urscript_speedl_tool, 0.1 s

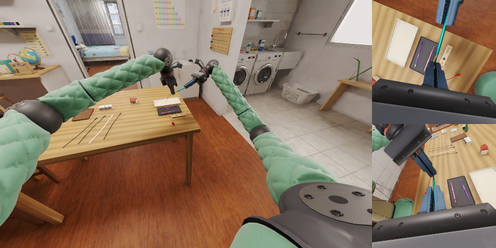R 3 287 755, -81 43 -40, -38 13 92, 5. L -80 308 714, 13 93 34, 46 25 -85, 3. Camera 486, 0 61 79, 100 0 0

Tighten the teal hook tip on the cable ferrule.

speedl(in_tool([-0.001, 0.009, 0.006, 0.42, 0.01, 2.22]), a=5) # right
rq_move(244) # right
speedl(in_tool([-0.003, -0.001, 0.000, 0.00, 0.00, 0.00]), a=5) # left
rq_move(254) # left
